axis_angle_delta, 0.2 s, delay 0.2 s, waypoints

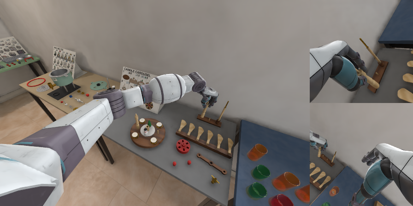R 560 -409 1331, 0 0 -100, 100 0 0, 119, tips 21 -14 152, 30 130 154, 6 130 155. L 806 -112 978, 12 -4 -99, -64 76 -11, 11, tips 22 -42 152, 34 -73 154, 9 -74 154. Base. Head 18 42. Camera 107 26 1555, 71 23 -67, 31 -95 0

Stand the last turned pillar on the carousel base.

right position: 0.0 0.0 0.0; thumb: 0.0 0.0 0.0
left position: -3.2 4.4 0.4; rotation: -0.08 0.24 -0.97 4.2; gripper: 0.0; thumb: 0.2 -2.7 -1.1; index: -0.2 1.3 -0.5; middle: -0.1 1.5 -0.7
base: 0.0 0.0 0.0
